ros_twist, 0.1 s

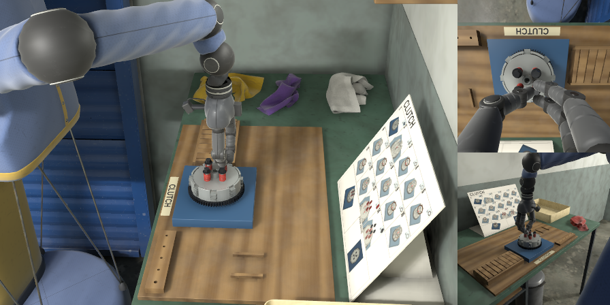R 670 -83 929, 1 1 -100, -12 99 1, 0, tips 0 -10 176, 15 8 177, -15 9 178. Base. Camera 1049 -1318 1805, -23 80 -56, 96 26 -3

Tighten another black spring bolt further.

twist: {linear: {x: -0.009, y: -0.001, z: -0.002}, angular: {x: 0.02, y: 0.00, z: -1.76}}
gripper: {position: 0.000}
thumb: {thumb_x: 0.000, thumb_y: 0.000, thumb_z: 0.000}
index: {index_x: 0.000, index_y: 0.000, index_z: 0.000}
middle: {middle_x: 0.000, middle_y: 0.000, middle_z: 0.000}
cmd_vel: {linear: {x: 0.000, y: 0.000}, angular: {z: 0.00}}
